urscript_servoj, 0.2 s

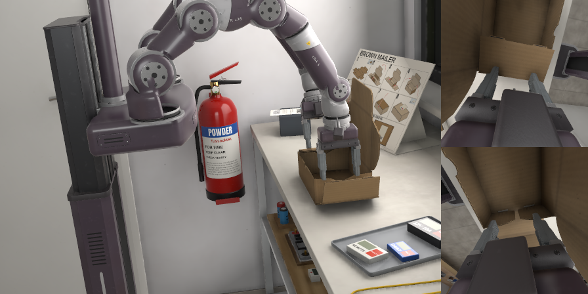R joints -10 49 26 74 0 29 -80, 501 -111 83, 1 0 -100, 100 0 1, 76. L joints 0 44 38 66 36 37 -120, 501 112 95, 1 -36 -93, -100 -1 0, 67. Torso joints 789. Base. Camera 160 -1659 676, 2 95 -30, 99 -6 -10
servoj([-0.1725, 0.8596, 0.4595, 1.2987, -0.0058, 0.5135, -1.3973]) # right
rq_move(48) # right
servoj([0.0046, 0.7664, 0.6636, 1.1597, 0.6342, 0.6509, -2.0972]) # left
rq_move(73) # left
set_torso([0.789])
set_base([0.000, 0.000, 0.0000])

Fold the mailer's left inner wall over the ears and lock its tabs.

servoj([-0.1714, 0.8910, 0.4614, 1.2802, 0.0025, 0.5081, -1.4028]) # right
rq_move(45) # right
servoj([-0.0496, 0.7883, 0.6446, 1.1746, 0.5306, 0.5724, -1.9705]) # left
rq_move(74) # left
set_torso([0.786])
set_base([0.000, 0.000, -0.0003])
